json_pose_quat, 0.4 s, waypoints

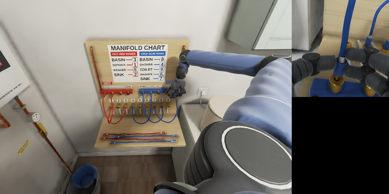R 524 -891 305, 14 -12 -98, 66 75 0, 10, tips 0 -17 158, 15 15 160, -15 16 160. Base. Head -48 37. Camera 112 -77 964, 53 -59 -60, -74 -67 0
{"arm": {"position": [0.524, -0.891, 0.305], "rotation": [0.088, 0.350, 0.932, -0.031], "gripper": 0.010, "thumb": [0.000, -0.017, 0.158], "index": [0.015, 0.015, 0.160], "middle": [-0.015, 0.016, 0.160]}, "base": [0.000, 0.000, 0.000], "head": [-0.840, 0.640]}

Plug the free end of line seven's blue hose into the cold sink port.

{"arm": {"position": [0.527, -0.894, 0.306], "rotation": [0.089, 0.350, 0.932, -0.032], "gripper": 0.000, "thumb": [0.000, -0.005, 0.151], "index": [0.015, 0.006, 0.155], "middle": [-0.015, 0.005, 0.154]}}
